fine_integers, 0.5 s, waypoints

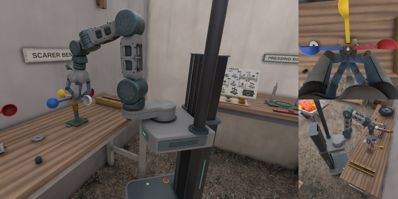R 500 -168 177, 17 -16 -97, -99 -2 -17, 13, tips 0 -15 154, 14 0 154, 0 18 156, -18 0 156. Base. Camera 311 680 444, -24 -91 -33, -97 24 4
49955,-16806,17688,-22136,21877,-3616,1339,0,-1483,15438,1414,0,15384,0,1756,15590,-1774,0,15601,0,0,0

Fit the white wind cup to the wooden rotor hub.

49953,-16802,15949,-22175,21934,-3016,0,0,-668,14980,-82,-100,14493,0,-75,14538,31,-100,14597,0,0,-3
